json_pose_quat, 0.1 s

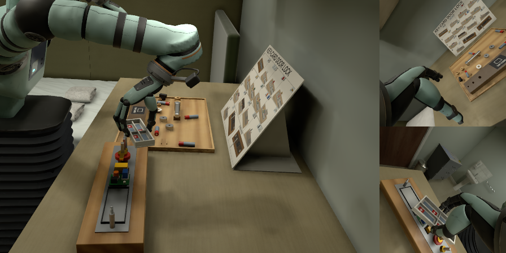R 460 -515 998, 0 1 -100, -97 -23 0, 35, tips 12 15 104, 20 62 105, 6 63 105. L 383 131 1084, 0 0 -100, -100 0 0, 81, tips 13 10 103, 18 -89 104, 3 -90 105. Base. Camera 474 -1218 1327, 13 90 -41, 99 -12 5
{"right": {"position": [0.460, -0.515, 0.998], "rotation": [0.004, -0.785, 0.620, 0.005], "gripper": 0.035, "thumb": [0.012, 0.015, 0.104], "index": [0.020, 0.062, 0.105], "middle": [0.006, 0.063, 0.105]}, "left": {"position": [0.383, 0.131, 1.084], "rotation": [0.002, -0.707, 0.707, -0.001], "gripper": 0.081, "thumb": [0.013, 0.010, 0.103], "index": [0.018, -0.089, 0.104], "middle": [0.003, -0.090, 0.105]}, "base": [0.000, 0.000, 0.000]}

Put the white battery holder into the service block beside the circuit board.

{"right": {"position": [0.438, -0.562, 0.982], "rotation": [0.000, -0.728, 0.686, 0.004], "gripper": 0.020, "thumb": [0.013, 0.041, 0.098], "index": [0.019, 0.049, 0.102], "middle": [0.005, 0.049, 0.101]}, "left": {"rotation": [0.002, -0.707, 0.707, 0.000]}}
